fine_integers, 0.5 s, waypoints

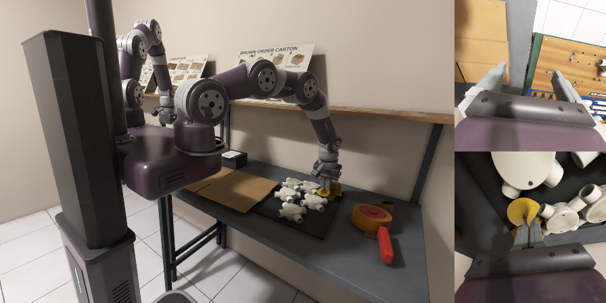R 599 -365 45, 27 0 -96, 0 100 0, 7. L 354 365 187, 0 0 -100, 0 100 0, 94. Base. Camera -288 -558 456, 74 61 -30, 64 -77 2
59912,-36472,4523,49,28651,-4,671,35428,36518,18739,-1,-31396,22,9400,0,0,0

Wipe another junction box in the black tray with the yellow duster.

63571,-37609,4427,50,28690,15,593,35476,36475,18741,-2,-31388,33,9400,15,1,2
